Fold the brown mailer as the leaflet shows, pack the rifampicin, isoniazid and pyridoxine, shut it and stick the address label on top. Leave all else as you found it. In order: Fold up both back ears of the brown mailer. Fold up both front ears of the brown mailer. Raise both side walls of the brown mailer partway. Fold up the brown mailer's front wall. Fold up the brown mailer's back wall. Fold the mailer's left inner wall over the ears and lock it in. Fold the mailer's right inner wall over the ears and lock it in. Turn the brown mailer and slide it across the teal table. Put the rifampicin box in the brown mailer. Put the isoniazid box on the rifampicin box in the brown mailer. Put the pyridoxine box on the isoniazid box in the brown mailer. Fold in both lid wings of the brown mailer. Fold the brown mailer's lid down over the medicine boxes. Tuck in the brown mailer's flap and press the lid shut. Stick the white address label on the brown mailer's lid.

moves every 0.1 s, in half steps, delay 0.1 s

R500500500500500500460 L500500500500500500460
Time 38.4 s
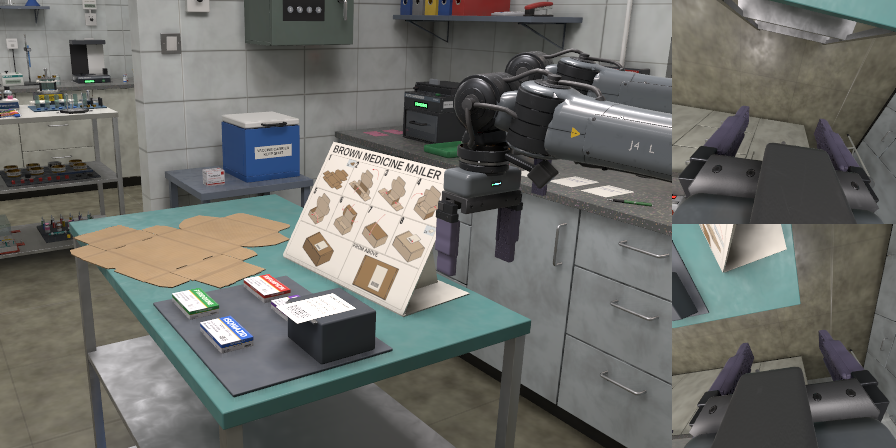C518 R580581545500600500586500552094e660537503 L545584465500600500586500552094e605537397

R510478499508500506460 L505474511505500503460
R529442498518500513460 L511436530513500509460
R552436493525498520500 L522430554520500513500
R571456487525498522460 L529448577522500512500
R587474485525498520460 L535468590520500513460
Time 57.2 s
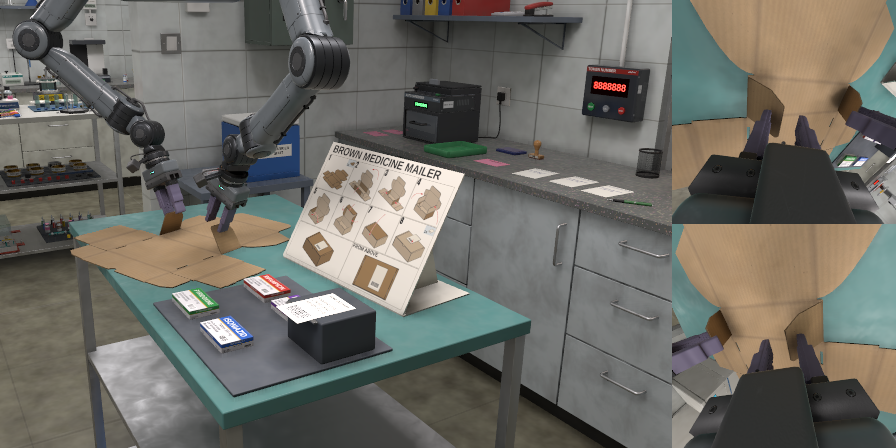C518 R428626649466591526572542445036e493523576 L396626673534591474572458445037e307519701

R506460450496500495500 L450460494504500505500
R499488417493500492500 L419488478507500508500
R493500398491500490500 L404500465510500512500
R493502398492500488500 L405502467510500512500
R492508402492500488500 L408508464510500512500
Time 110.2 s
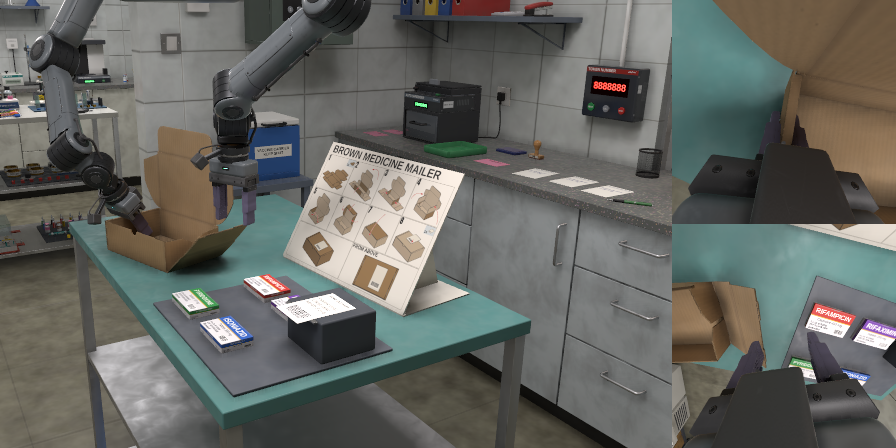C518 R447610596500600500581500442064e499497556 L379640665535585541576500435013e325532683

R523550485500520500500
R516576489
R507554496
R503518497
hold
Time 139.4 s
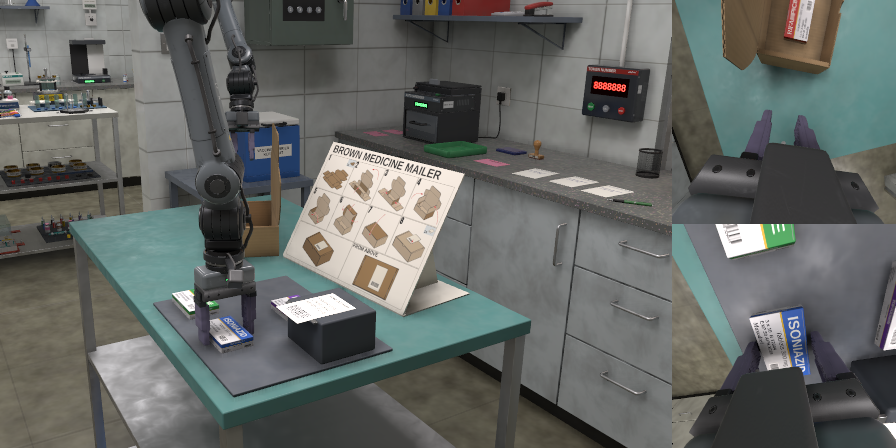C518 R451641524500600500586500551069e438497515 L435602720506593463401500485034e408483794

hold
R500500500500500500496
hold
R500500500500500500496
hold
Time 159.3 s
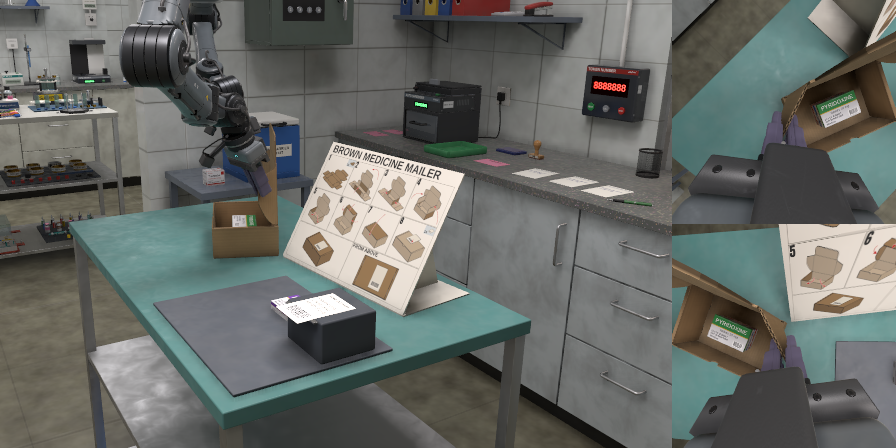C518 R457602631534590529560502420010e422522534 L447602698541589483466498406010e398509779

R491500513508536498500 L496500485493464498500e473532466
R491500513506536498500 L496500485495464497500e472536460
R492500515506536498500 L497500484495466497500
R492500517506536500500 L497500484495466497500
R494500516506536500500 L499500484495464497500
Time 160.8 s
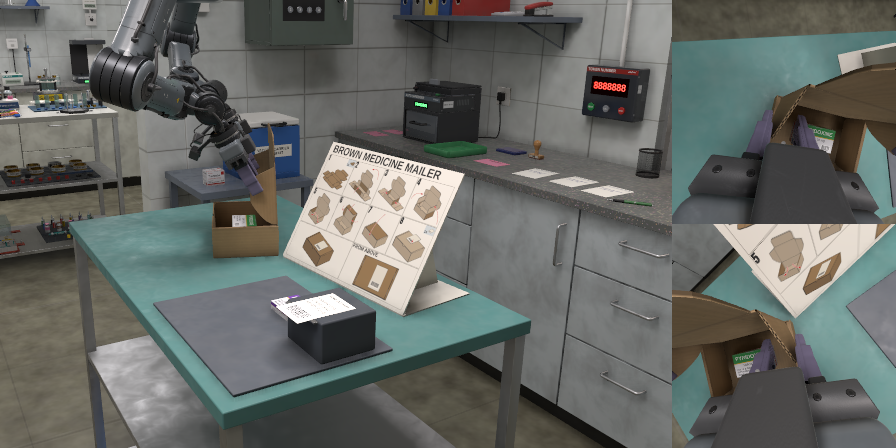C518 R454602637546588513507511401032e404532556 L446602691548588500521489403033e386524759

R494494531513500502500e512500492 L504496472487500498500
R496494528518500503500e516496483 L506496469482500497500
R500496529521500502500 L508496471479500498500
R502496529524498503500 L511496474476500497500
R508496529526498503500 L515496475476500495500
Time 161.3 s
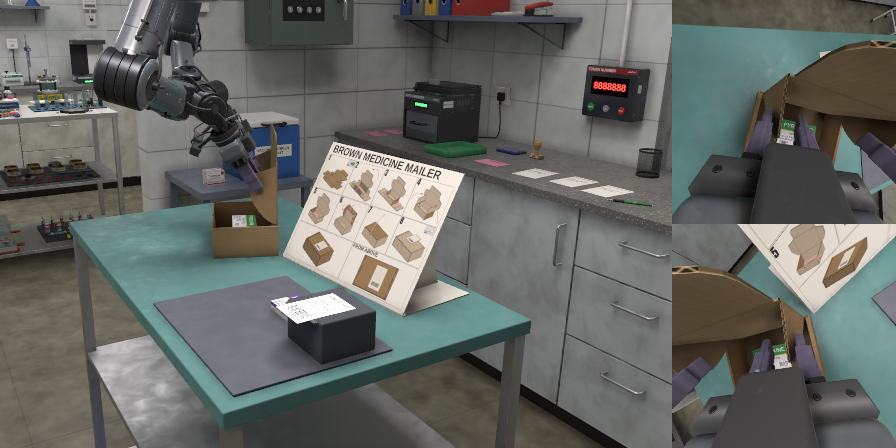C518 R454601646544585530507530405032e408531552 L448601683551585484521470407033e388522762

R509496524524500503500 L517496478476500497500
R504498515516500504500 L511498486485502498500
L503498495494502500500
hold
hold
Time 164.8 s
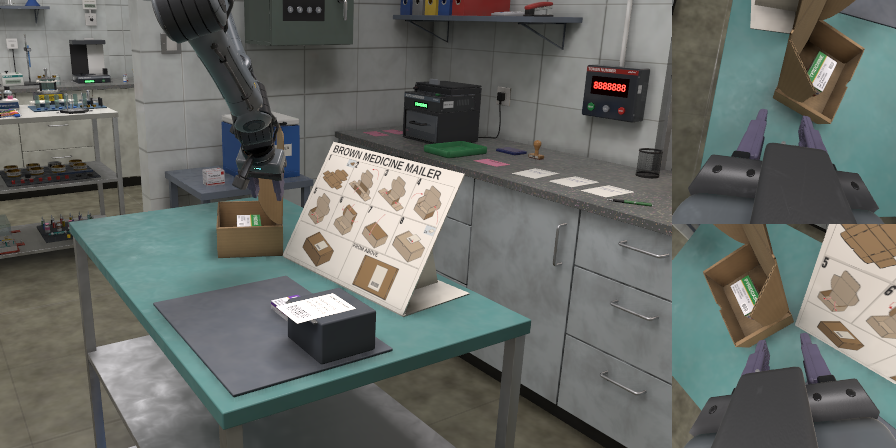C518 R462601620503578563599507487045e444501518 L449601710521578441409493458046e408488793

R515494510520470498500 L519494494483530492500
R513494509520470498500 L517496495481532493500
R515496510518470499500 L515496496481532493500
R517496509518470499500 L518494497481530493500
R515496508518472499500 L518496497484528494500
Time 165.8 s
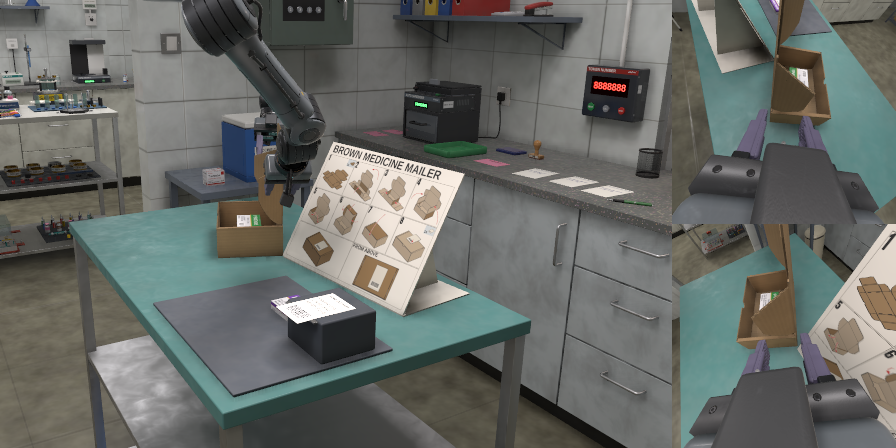C518 R468599623478561576597503525045e453505523 L455599708501561421400497496046e416495790

R501500502 L502500499
R506500513 L510500491
R512500526501500502500 L520500482499500502500
R515500531 L526500476
R513500532 L524500476
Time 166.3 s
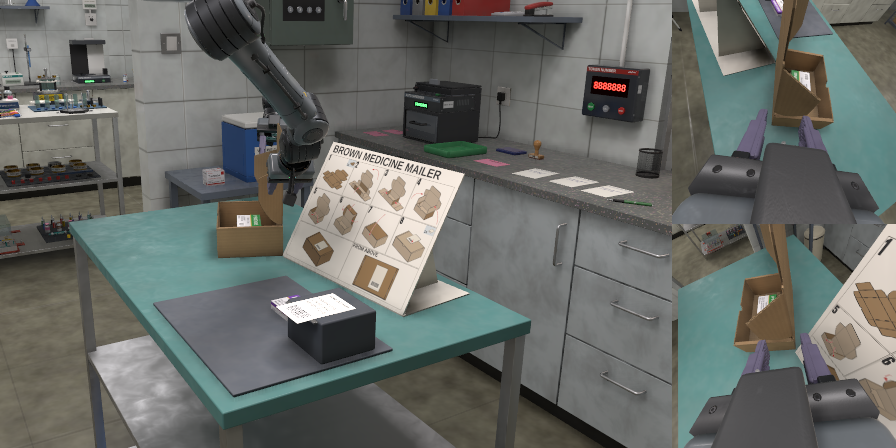C518 R470599629478561576597504525045e455508526 L459599704501561421400496496046e418497789

R504500528 L514500475
R497500524498502501500 L503500476
R490500522 L495500476
R485498521500500500500 L493500475
R486498523 L495500474
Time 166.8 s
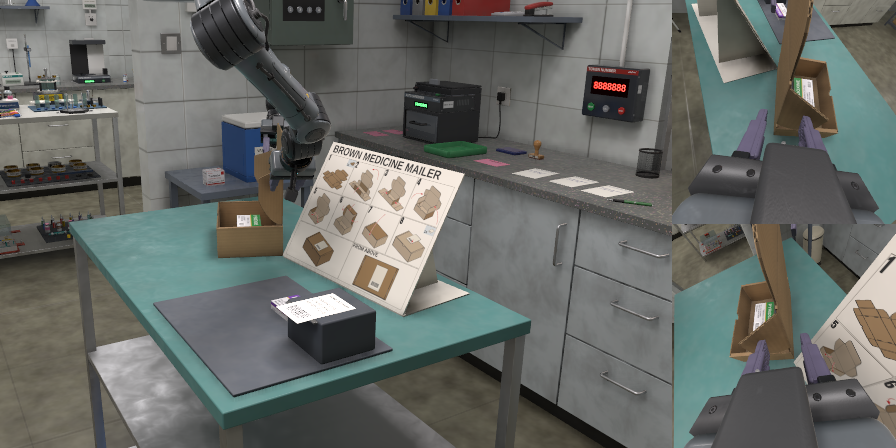C518 R469599635478561576597505524045e455511528 L460599698501561421400496496046e419501787

R490500524 L497500474
R493500531 L499500469
R492500536501500502480 L504500463501500502460
R492500538 L508498462500500500460e518516489
R495500533 L511498468500500500460
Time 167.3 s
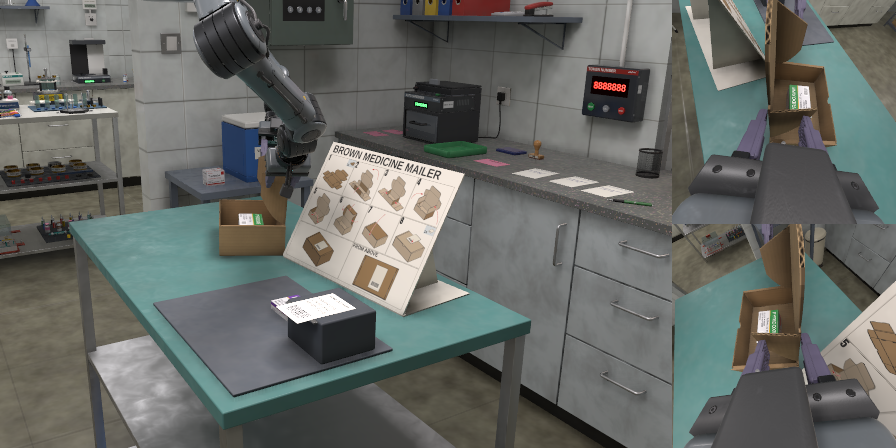C518 R466599643477561576597505525046e456516533 L460599689500561421400495496045e421504785

R495500520 L509500481500500500460
R495498506 L506502492500500500490
L502502499500500500483
hold
hold
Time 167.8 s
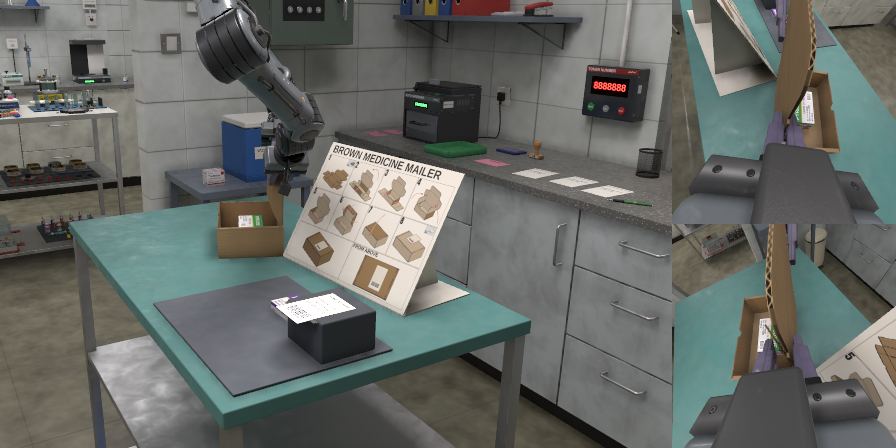C518 R465599645478561576597505524026e456517534 L461599687500561421400495496020e423506784

hold
hold
hold
hold
R489502499502500487500 L487500498500502487500
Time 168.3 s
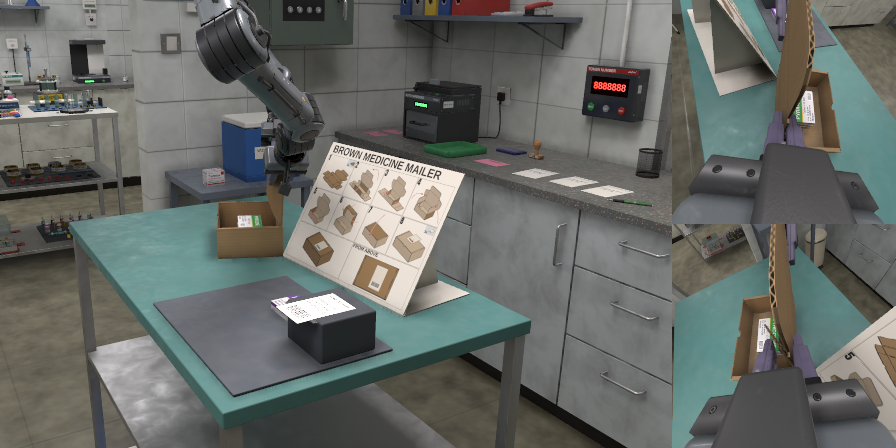C518 R465599645478561576597504525026e456517534 L462599687502561421400497496007e423506784

R479504498505500474500 L476500497503502476500
R469506494504500470500 L469502494504502472500
R474506495504502470500 L472502496504502472500
R474508497504502472500 L474504495504500472500
R474508497504500472500 L472506496504500472500
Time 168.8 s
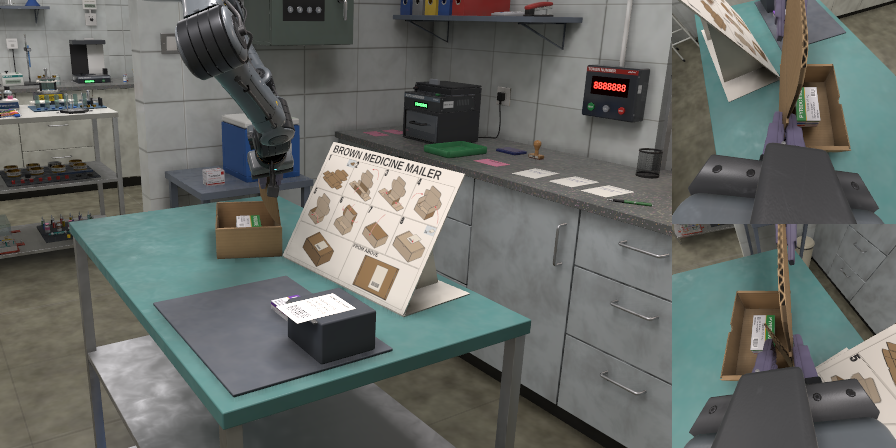C518 R458600644496562579594476524026e446515529 L454600686518562424403524496007e414503786

R474510497504500470500e472498491 L474510495504502472500
R476512497504500470490 L474512497504502470500
R476514497504500472490 L476514497504500470500
R480514497504502472490 L476516497504500472500
R483512499504502472500 L479518498506500471500
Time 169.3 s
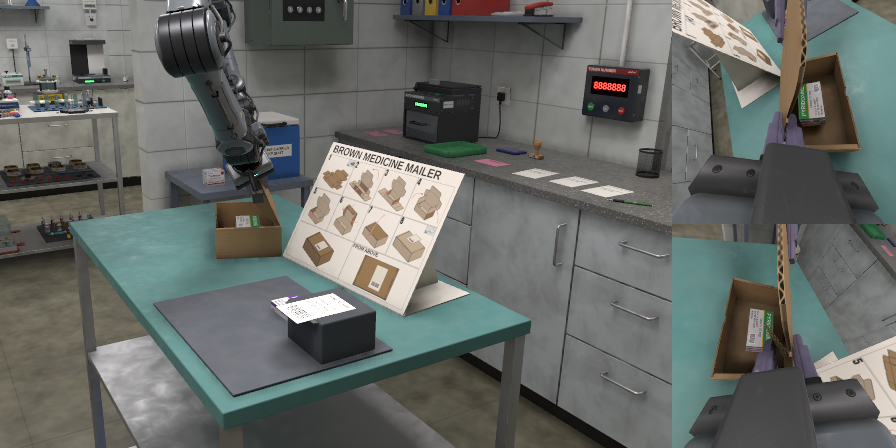C518 R452603644512558581584450523017e438516528 L447602685535557425413550498007e407505784

R485510498505500474490 L480516497507500473523
R496504499503500482491 L487512500504500484500
R504498501500500494491 L494508500
R504498501500500500490 L496508501
L490512503
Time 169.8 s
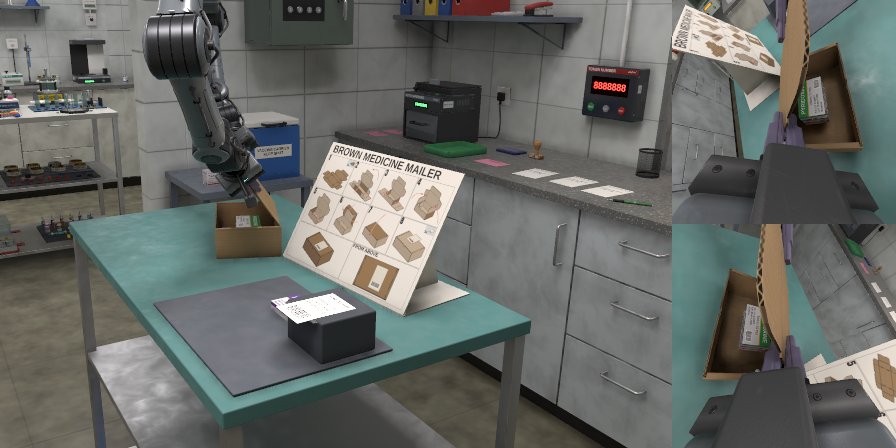C518 R451604643518554582578442521008e435517529 L444605685541555427419558499025e403507782

L491508511
L492502523
L494500537
L496496545501500502538
L500478556504494507500
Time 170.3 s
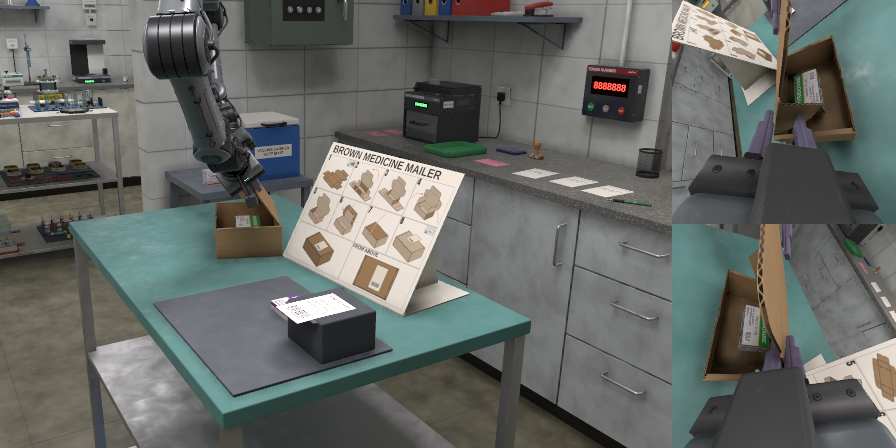C518 R451604643518554582579442521008e435517529 L442605694540556427418557499051e403503785

L507454560506490515500
L514428542507488517500
L522412512505486517500
L518414476506486519500
L518426447508488519500
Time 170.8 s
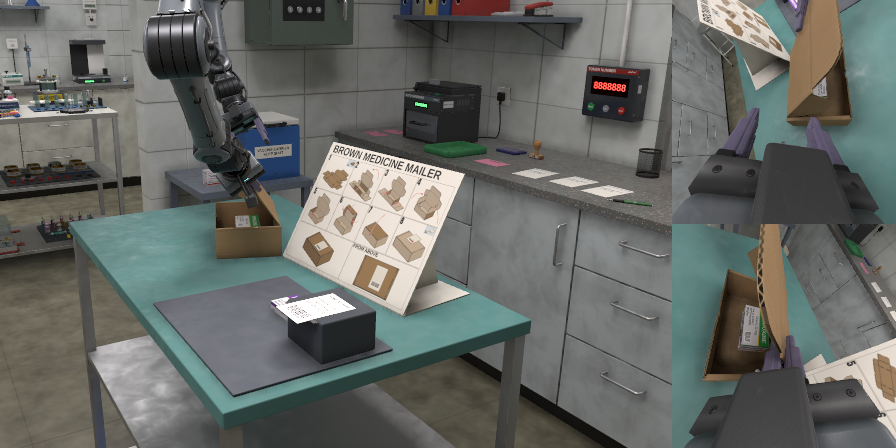C518 R451604644518554582579442521008e435517529 L447584698538567436410543491068e404484793

L516446420507488517500
L515464408507488517500
L515486402505488517500
L516502399507488517500e515610446
L516508397507488517500e522616431
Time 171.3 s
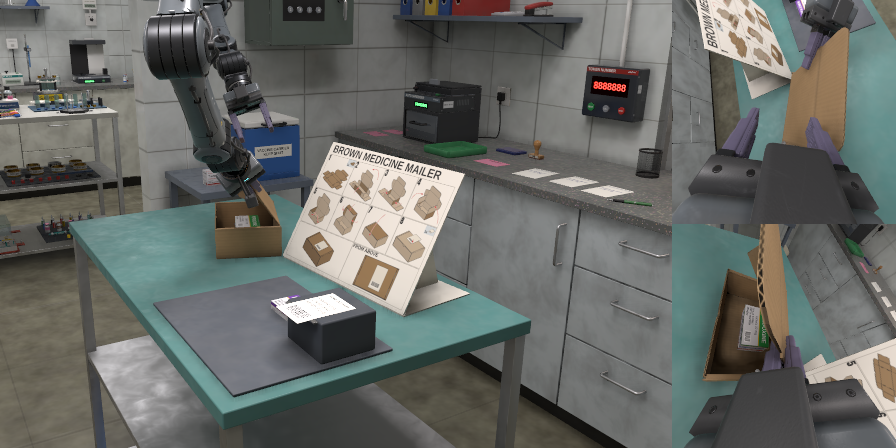C518 R451604644518555582579442521008e435517529 L450578674534576444406530484068e406503785

L514508400507488517500e522612419
L513508400508488519500e523604408
L512508407507488517500e524590405
L508504443505492509500
L501502481
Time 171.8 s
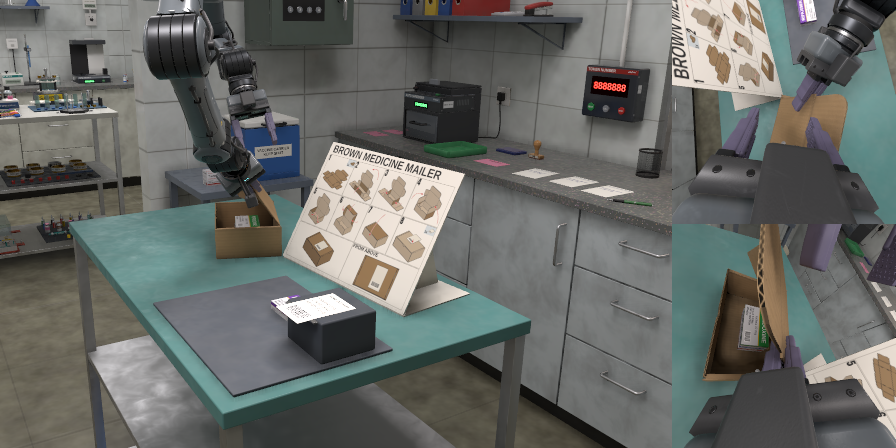C518 R451604643518555582579442522008e435517529 L454580650528583452405518475068e412527763

hold
hold
L480502497
L461506495
R500502500499500498500 L452514493
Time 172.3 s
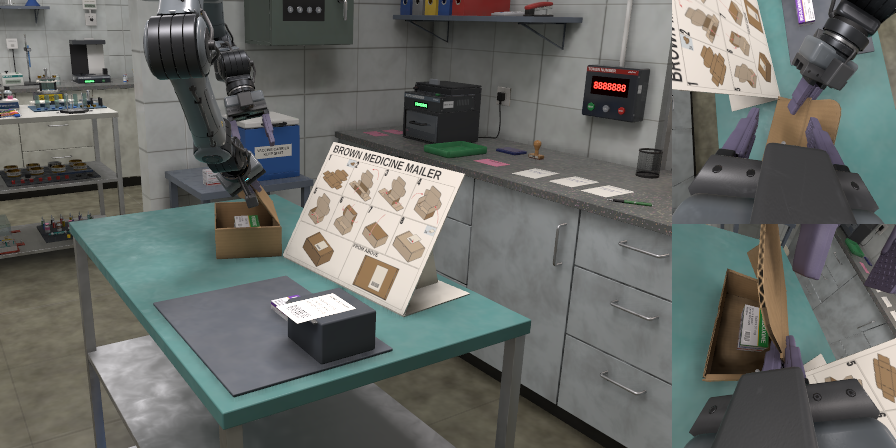C518 R451604643518555582578442522008e435517529 L448581649528583452405518475068e410528763

R498502499499500496500 L457522494499498496500
R499502498501500496500 L461532495500496494500
R500502500501502496500 L464542498502496493500
R500502500500502494500 L471552500502496493500
R498502499502502491500 L478558502502496493500
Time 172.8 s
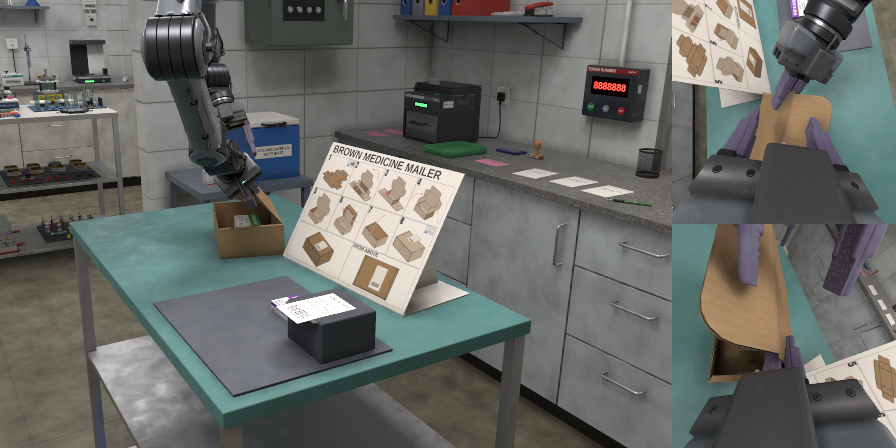C518 R450605643521553582575437521008e433518529 L440591648535581453407524471067e402529759

R495504497502500487500 L484560503504494493500
R493508498502500485500 L489558505505494490500
R491508498504500484500 L495554506505494490500
R489508499504500484500 L502550506503494489500
R487508498503500482500 L507544504503494489500e501510481
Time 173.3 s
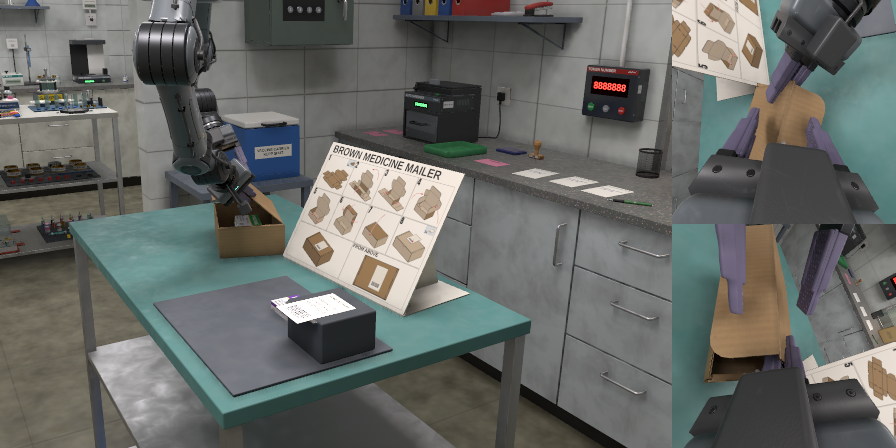C518 R447608643529547583564425519008e429520532 L438604649545578457412533466068e398532754

R485512498503500480500 L507542504504494491500
R485514498503500480500 L509536504
R487512500501498483500 L509530504
R490508501501498489500 L509518504
hold
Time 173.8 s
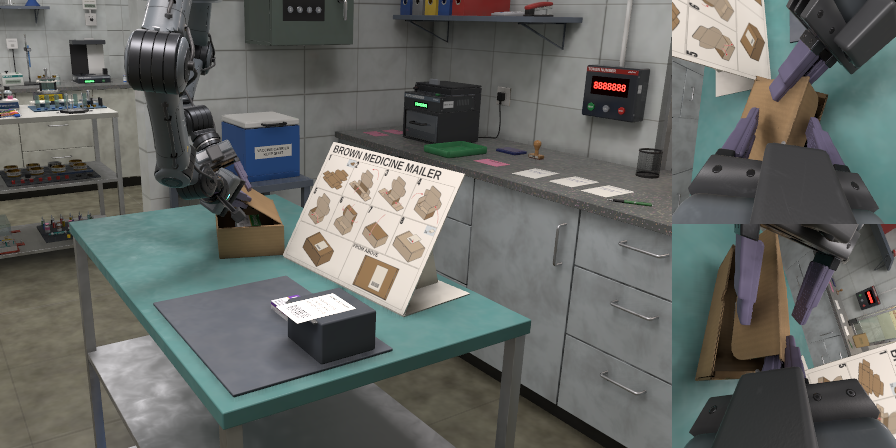C518 R445611643536540584552416517008e425524536 L439611649548577458413535465068e399534750

hold
R496500499
L506502500
R493506498501498496500 L504508501
R489512497501498489500 L502516499
R487514498501498483500 L500522500
R485516498503498480500 L498524501
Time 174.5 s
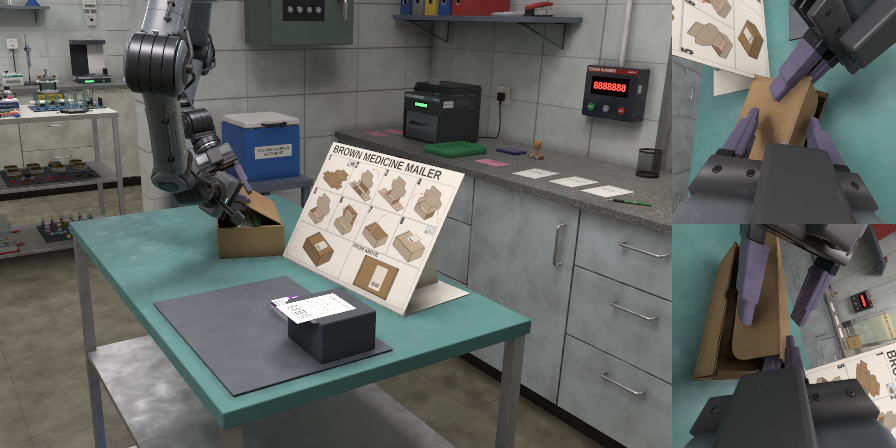C518 R445613642539537585546413517008e423526539 L439613649548577458413535465068e399534749

R487518500503500480500 L498526501
R489518499501500483522 L498524501500500500500
R492512500499498490500 L500514494497504505500
L503504489497506511500
R496502499 L504500491498506509500
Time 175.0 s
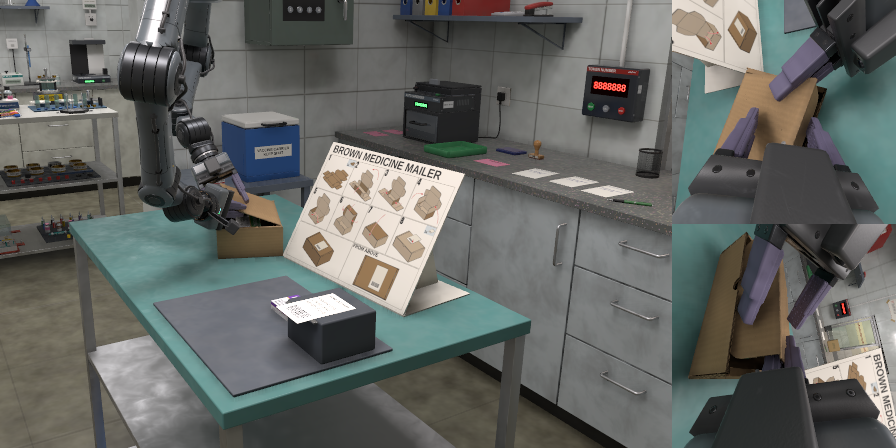C518 R442616642543529585533407515016e420529544 L437618648546578457412533467070e400535749

R498504499
R498506499500500500500 L504502499
R498506499
R496504493
R493498483
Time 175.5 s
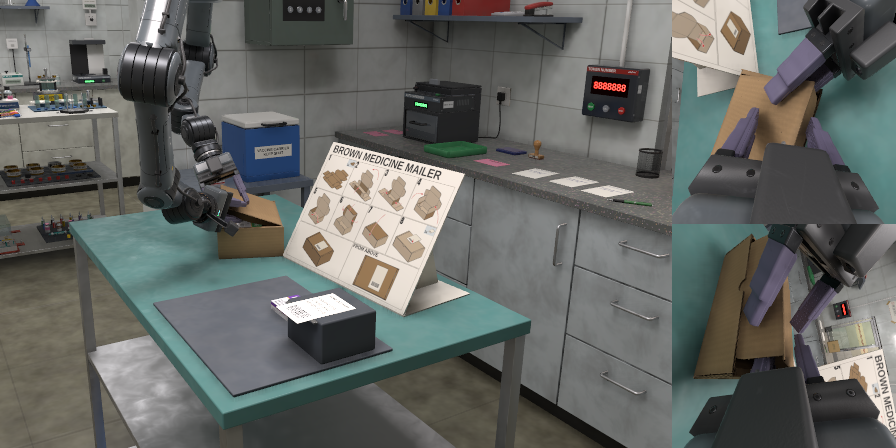C518 R442617642543529585533407515030e419529544 L437618647543579456410531468069e401535749

R493496469
R496494459
R502492456
R502490456
R504490455
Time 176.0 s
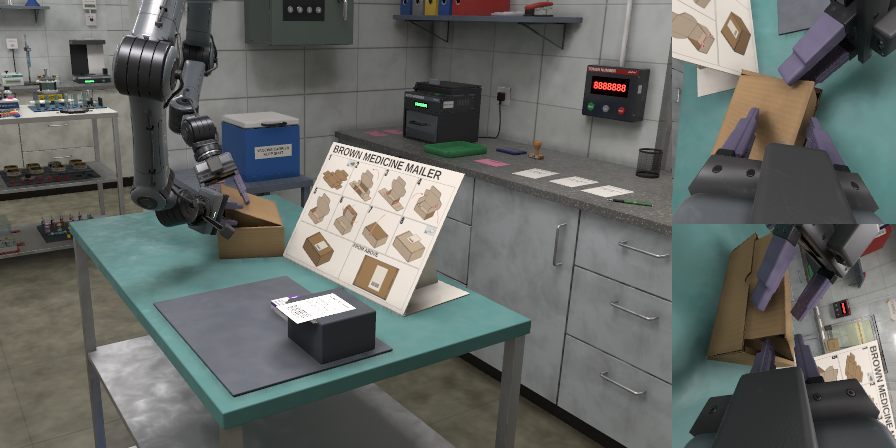C518 R441616632543529585533407515030e419525538 L437617647543579456410531468069e401535749

R509488458
R511486459
R512486461
R508490477
hold
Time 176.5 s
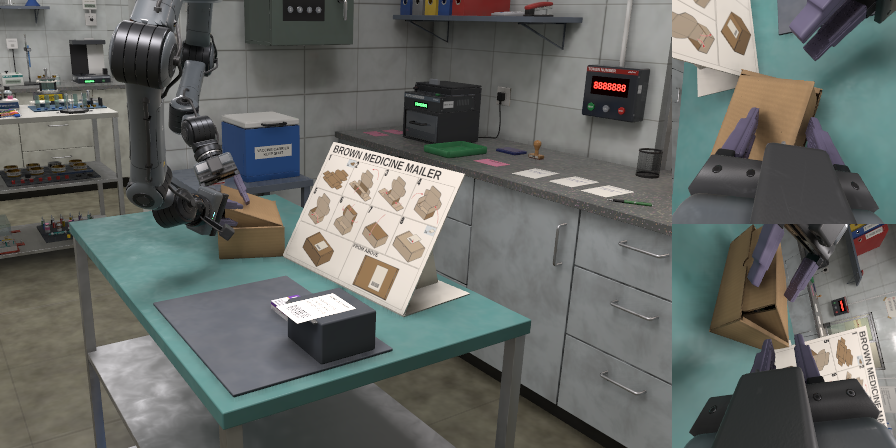C518 R443612621543529585533407516030e421519532 L438618647543579456410531468069e401535749

hold
hold
L496508495500500506500
L492512488499500511500
L488516489498506515500
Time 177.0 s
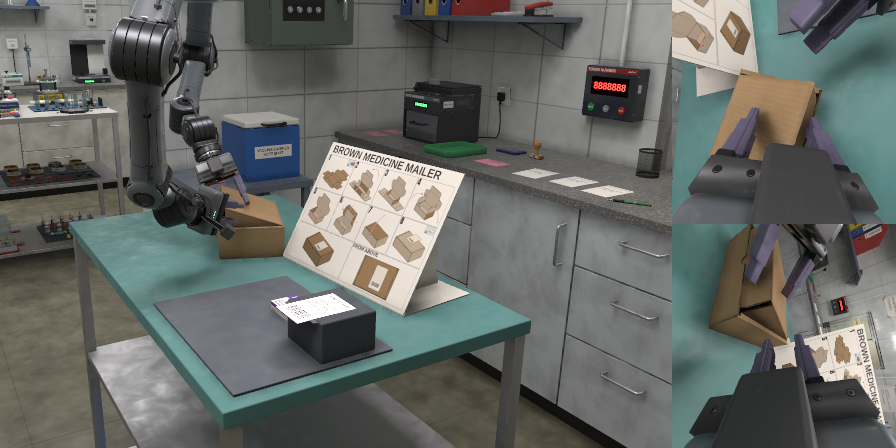C518 R443612621543529585533407515030e421519532 L437618647541580456410528468068e401535748

L486518496497510518500
L490520501498508513500
L494522500498504509500
L496524499499502504500
L498522501
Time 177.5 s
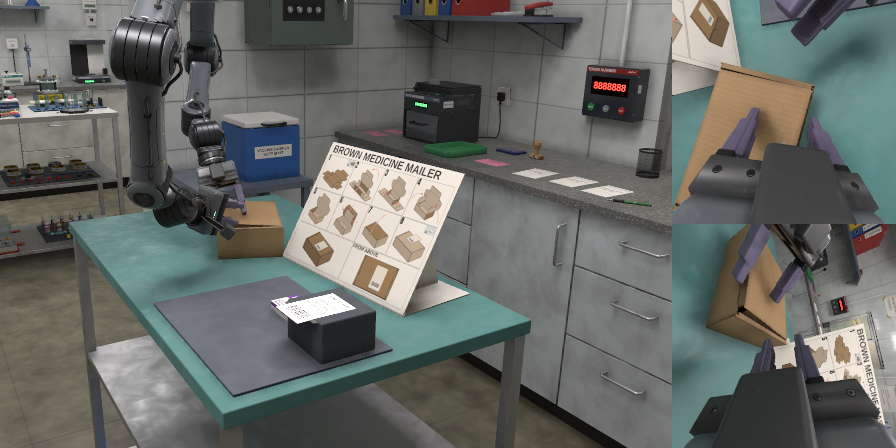C518 R443612621543529585533407515030e420519532 L435624646529583452405518473068e404535749

hold
L498508501
hold
hold
R506476465500502500500 L499468502
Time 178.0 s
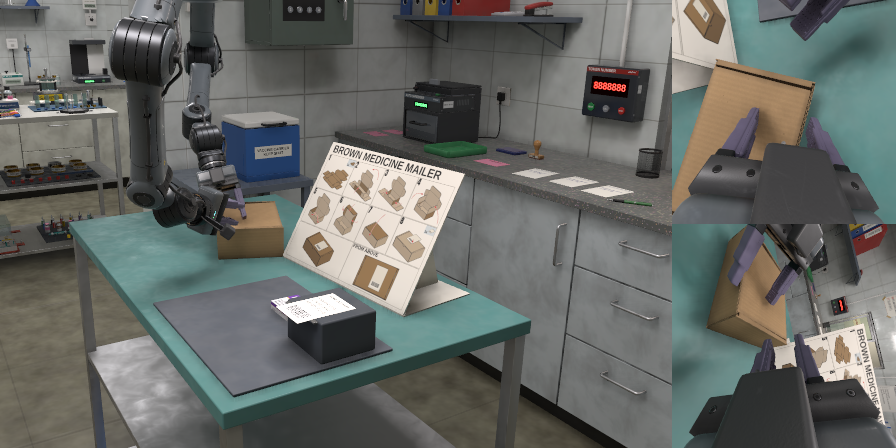C518 R443612621543529585533407515030e420519532 L435625646530582452406519473068e404535749

R516456427498504501500 L497432511501500504500e502484537
R522468406494506500500 L497428532501496510500
R529490406494510500500 L493448562501490518460
R531500406494512500500 L489462584502488522460
R531502401492514500500 L488472587503490524460
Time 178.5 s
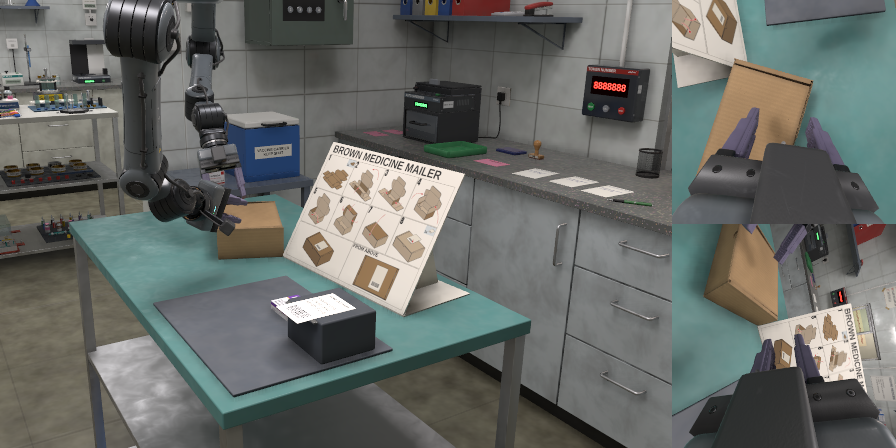C518 R449606598549534580534408518030e422507521 L433610658522587455406507468067e403526764

R531502401492514500500e504476484 L490476586503490524500
R530502404492512500500 L490476588503488524460
R531502401491512498500 L489476589503488524462
R530502402491512498500 L488478581504490522500
R530502402492514500500 L494486550502494514500
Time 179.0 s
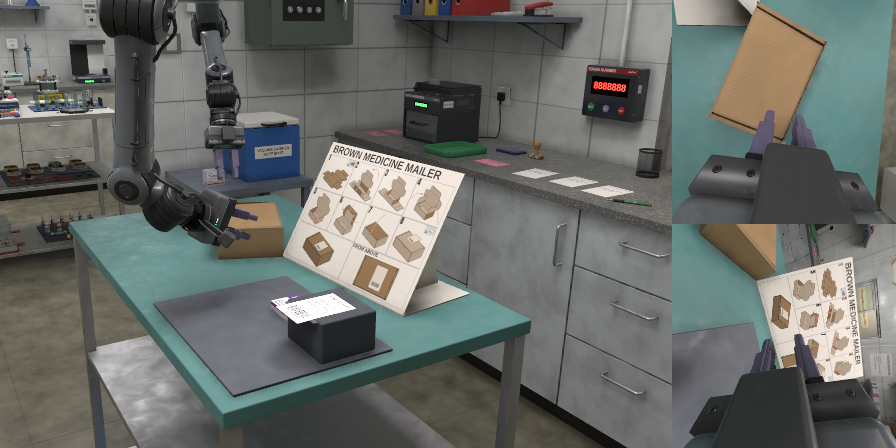C518 R457607573557539572536409521030e422501517 L430604680508591459409490459028e406510781

R531502401492514500500 L498496515
R531502399492512500500
R530502402492512500500
R530502404492514500500
R530502404492514500500
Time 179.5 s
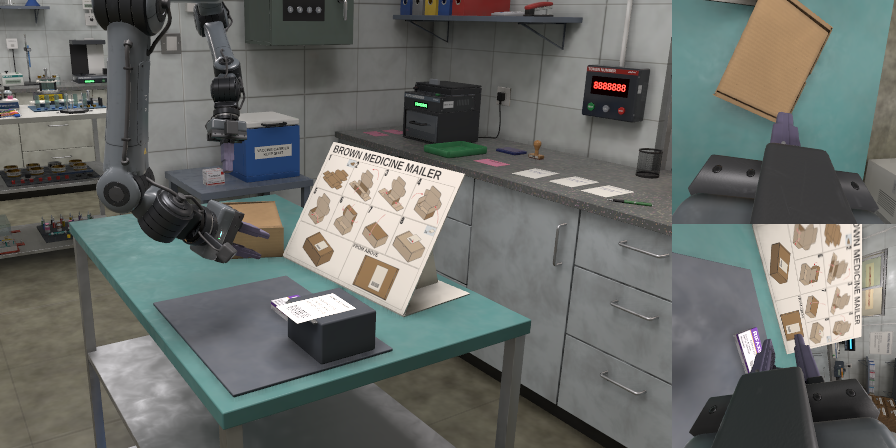C518 R466607543566545560540411523030e420499517 L430603684505591459411486457000e406508782

R532502403491512498500
R531504401491512498500
R530502402490514501500
R531506406490514501500
R529528421492510500500
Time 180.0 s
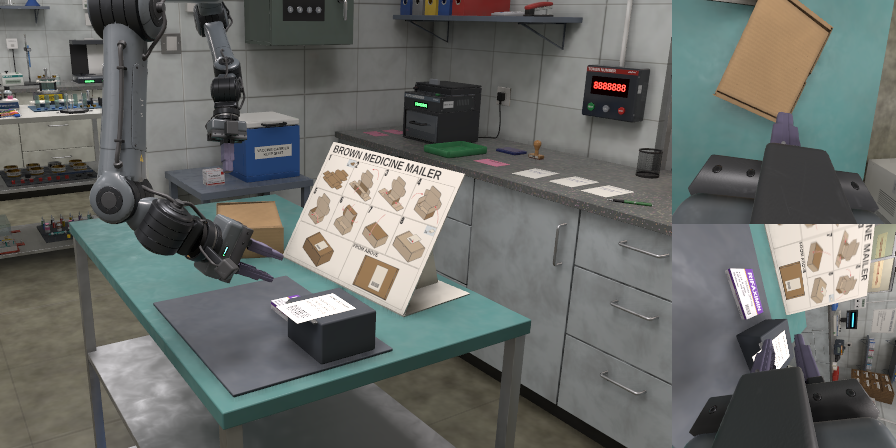C518 R475608515572550548543413526030e419504520 L430603684505591459411486457000e406508782

R522548448496508499500
R510538476e513566552
Re509526522
hold
hold
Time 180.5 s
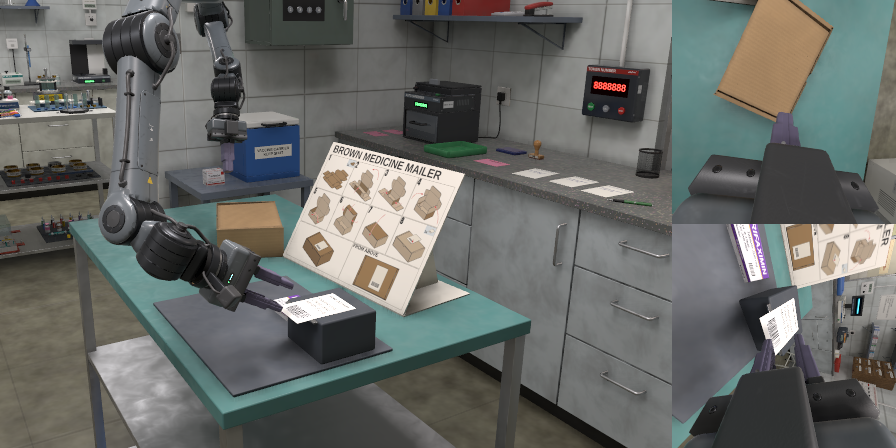C518 R477614508574550545543414526030e421517529 L430603684505591459411486457000e406508782

hold
hold
hold
R501502502
hold
hold
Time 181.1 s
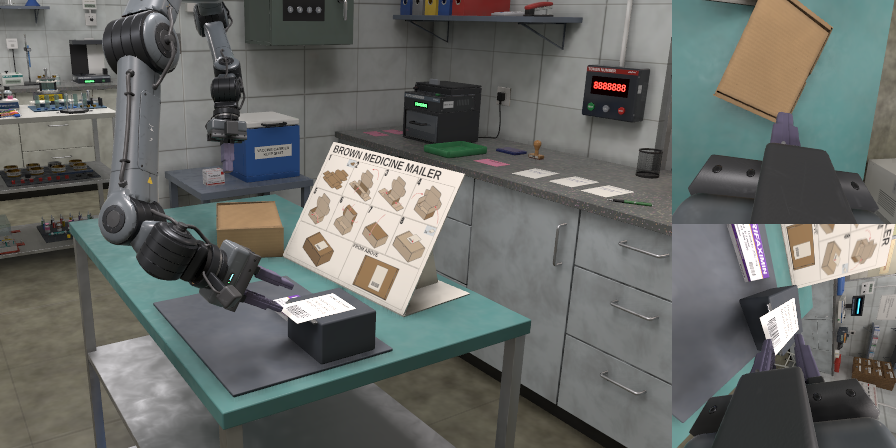C518 R477615509574550545543414526030e421517529 L430603684505591459411486457000e406508782

hold
R502514499
R502530501
R506534507
R510528507
R519518509
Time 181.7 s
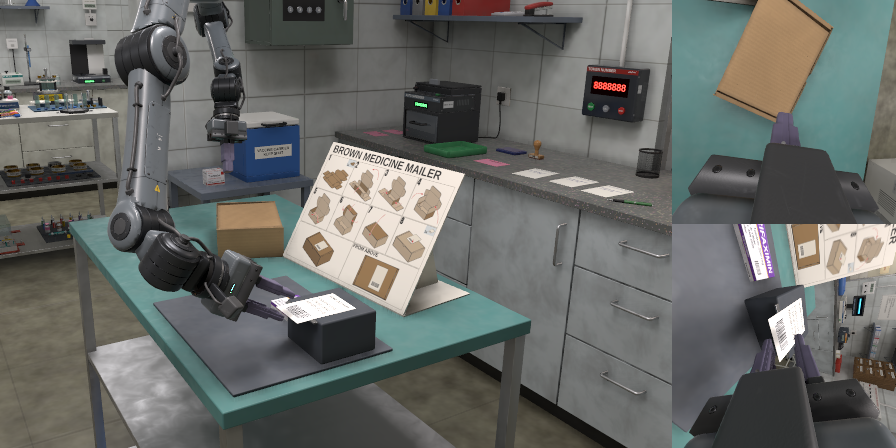C518 R478620509574550545543413526030e425525537 L430603684505591460411486457000e406508782

R525512514
R515506510
hold
hold
R502498499500500500470
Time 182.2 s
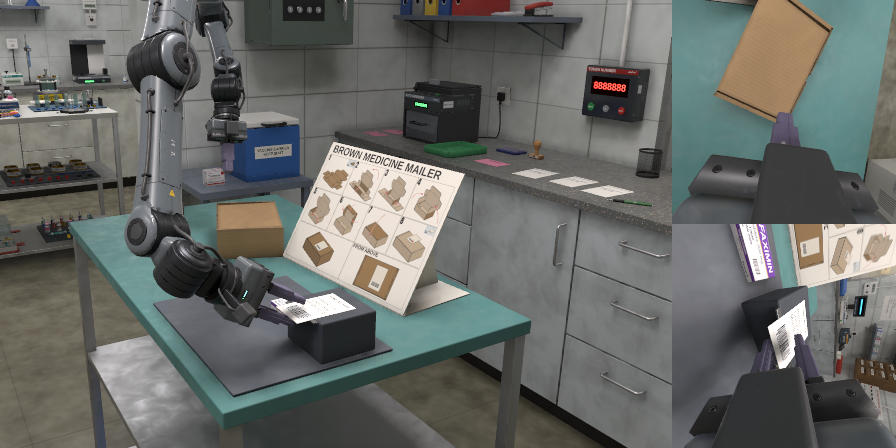C518 R482623511574550545543414526030e427525537 L430603684505591459411486457000e406508782

R502500499
hold
hold
hold
hold
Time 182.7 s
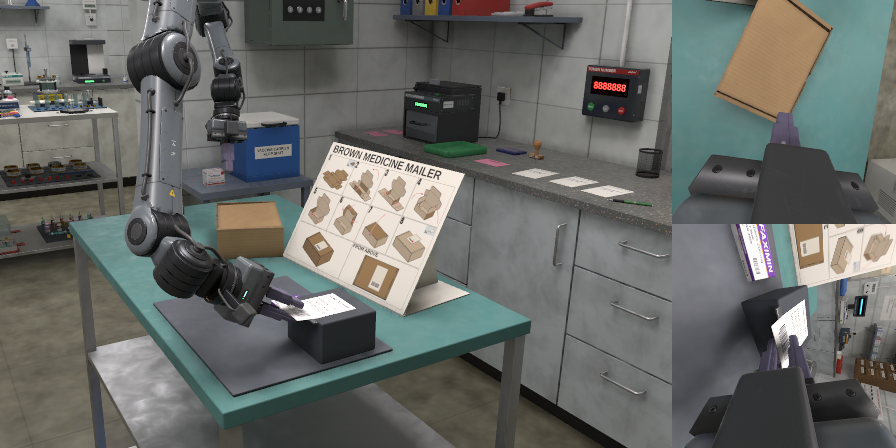C518 R482622511574550545543413526004e427525537 L430603684505591459411486457000e406508782

hold
hold
R498508499
R497500497
R497488497
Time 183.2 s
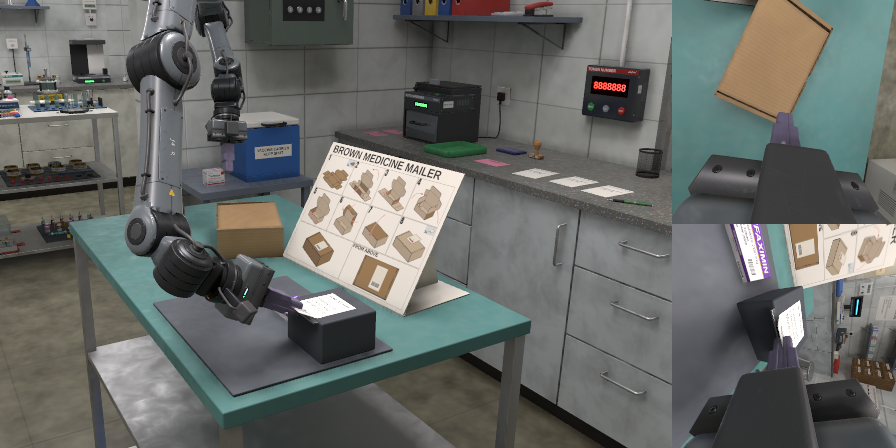C518 R483621512575548545541413525000e426524536 L430603684505591459411486457000e406508782

R497466497e482452451
R498446499
R502428501
R505416503
R506410505
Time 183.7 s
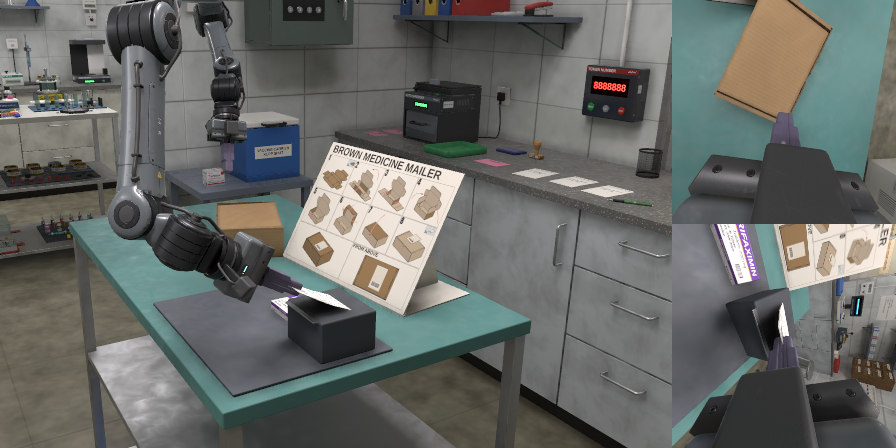C518 R483608512574551544543414526000e425502518 L430603684505591459411486457000e406508782

R506416507
R506448505
hold
hold
hold
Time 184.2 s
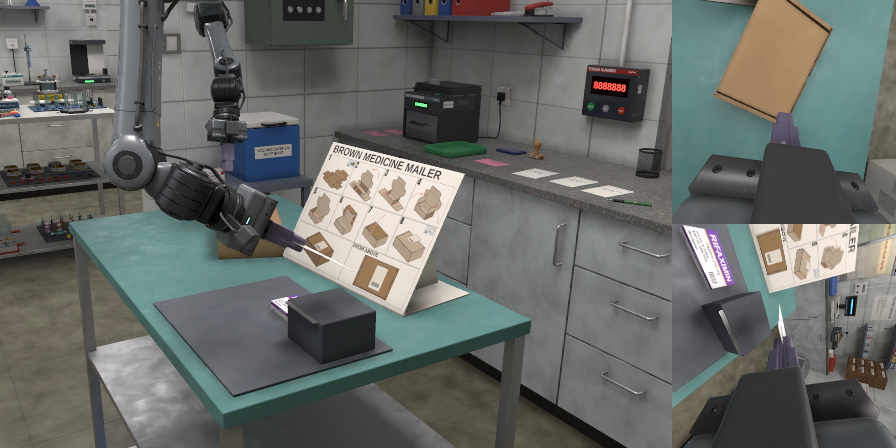C518 R484594512574551544543414526000e428488511 L430603684505591459411486457000e406508782

hold
hold
R501500502 B498503496
B493511485
B487523470
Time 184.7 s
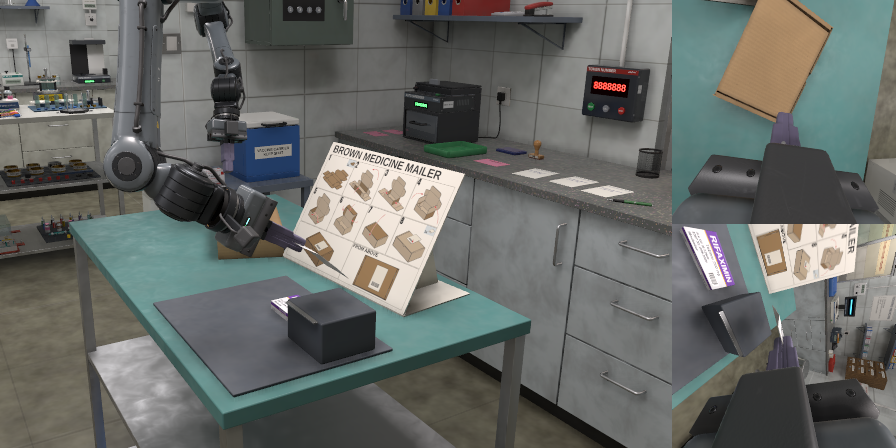C518 R481593512575550543543414525000e424488513 L429603685505591459410486459000e407508784

B481535455
B477544444
B473550436
B472552432
B473552432
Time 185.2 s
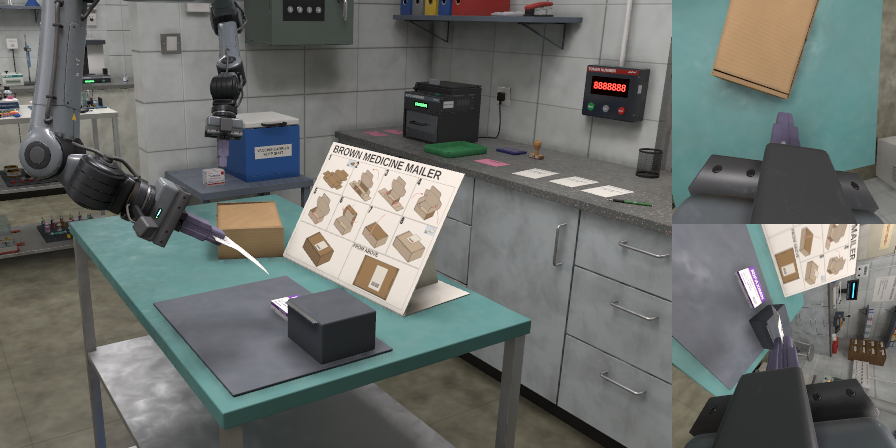C518 R440593523581551528548414517000e380488536 L422603702497591459404486477000e421508805

R502500499 B474549436
B477543444
B482534456
B488523470
B494511485
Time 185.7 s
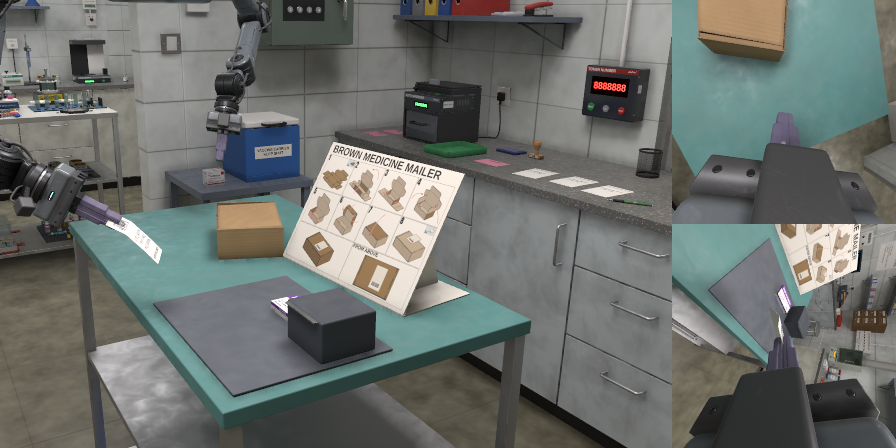C518 R398594543586550511550414506000e345489565 L419603722488591461401486497000e438508821

hold
hold
hold
hold
hold
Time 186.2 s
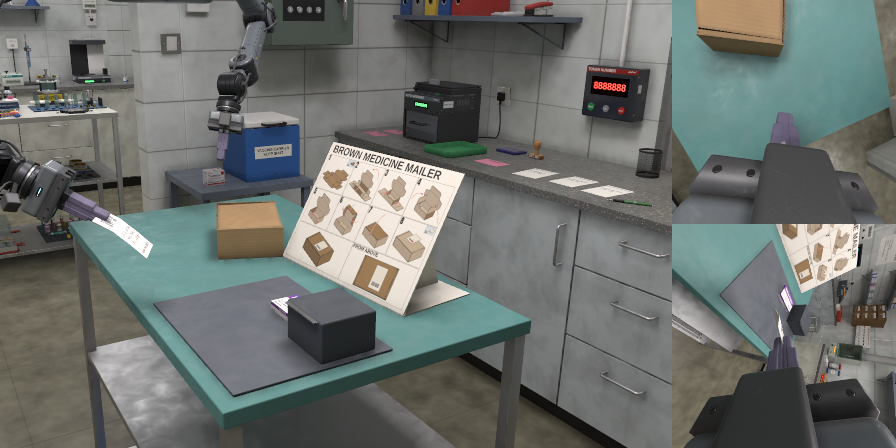C518 R396594544586550509550414505000e344489566 L419603722488591461401486499000e439508821

hold
R516502541
R535504584
R542504600501498498500
R539502597
